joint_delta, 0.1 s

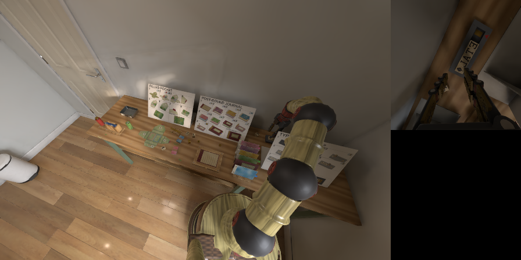R joints 33 42 25 61 0 52 -135, 639 -402 87, 0 0 -100, -98 -21 0, 45. Torso joints 265. Base. Camera 53 187 928, 58 1 -81, 1 -100 0

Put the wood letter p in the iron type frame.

R466493506511505493431500 B500500500
